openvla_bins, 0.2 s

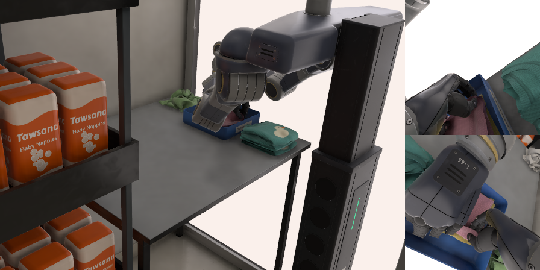R 72 -112 1878, 25 69 67, -66 63 -41, 2, tips 17 44 122, 21 61 125, 4 62 124, -13 57 121, -27 59 109. L 152 -75 1815, 12 78 61, -65 53 -54, 0, tips 15 -45 121, 21 -60 124, 4 -60 124, -13 -57 122, -27 -59 110. Base. Camera 1560, 6 -90 -44

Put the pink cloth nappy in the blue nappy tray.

129 129 130 125 126 131 0 128 128 128 128 128 128 128 128 128 128 128 128 128 128 128 129 130 130 124 127 130 0 128 128 128 128 128 128 128 128 128 128 128 128 128 128 128 128 128 128
